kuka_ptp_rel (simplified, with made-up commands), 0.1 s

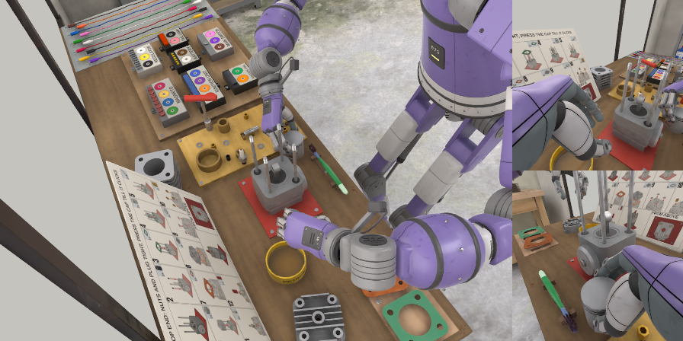R joints 40 57 -50 109 93 -37 -6, 358 -96 44, -34 52 -78, 81 59 3, 36, tips 3 25 121, 26 76 125, 7 76 125, -10 43 56. L joints 47 41 -16 90 95 -75 -16, 479 170 153, -29 -55 -78, -78 61 -14, 28, tips 15 -25 125, 21 -69 125, 4 -68 125, -13 -69 122. Torso joints 465. Base. Camera 678 537 891, -18 -57 -80, -89 43 -11

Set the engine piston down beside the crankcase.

R: PTP_REL {A1 -0.20, A2 0.02, A3 0.01, A4 -0.06, A5 0.07, A6 0.12, A7 -0.25}
R: GRIP(21.6)
R: SET_thumb({thumb_x -1.7, thumb_y -3.3, thumb_z 1.4})
R: SET_index({index_x -0.2, index_y 2.2, index_z 1.9})
R: SET_middle({middle_x -0.2, middle_y 1.0, middle_z 0.9})
L: GRIP(28.7)
